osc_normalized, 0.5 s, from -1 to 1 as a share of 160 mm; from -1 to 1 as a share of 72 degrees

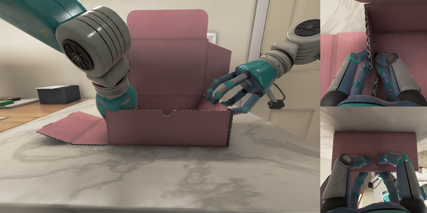R 495 -95 68, -6 78 -63, -74 39 54, 28, tips 0 -17 121, 18 0 120, 0 24 122, -25 0 123. L 493 136 19, 64 11 -76, 60 -69 40, 0, tips 0 6 123, 9 0 123, 0 -7 123, -8 0 122. Base. Head 6 15. Camera 168 9 145, 96 10 -26, 10 -99 0

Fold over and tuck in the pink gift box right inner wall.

[-0.002, 0.012, 0.008, -0.134, -0.011, -0.004, 0.93, 0.000, 0.028, -0.015, -0.033, 0.000, -0.020, 0.000, -0.039, -0.027, 0.036, 0.000, -0.026, 0.000, 0.000, 0.000, 0.000, 0.000, 0.000, 1.00, 0.000, 0.000, 0.000, 0.000, 0.000, 0.000, 0.000, 0.000, 0.000, 0.000, 0.000, 0.000, 0.000, 0.000, 0.000, 0.000, 0.000]
